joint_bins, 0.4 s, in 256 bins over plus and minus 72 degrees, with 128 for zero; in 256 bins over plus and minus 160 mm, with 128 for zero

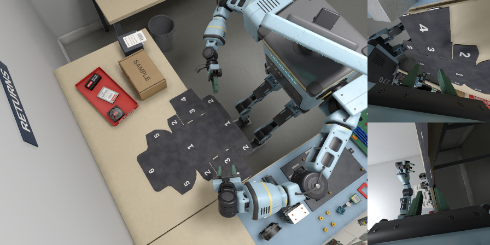R joints 8 65 -26 125 157 -24 -32, 336 -172 843, 39 91 -12, -2 -12 -99, 30. L joints 101 35 -73 59 120 -104 99, 540 214 924, -48 -55 -68, 86 -42 -28, 48. Torso joints 408. Base. Camera 789 270 1958, -18 -31 -94, -87 50 0

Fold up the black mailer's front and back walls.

148 95 111 113 99 130 146 70 116 141 131 126 159 146 171 111 128 128 128 128
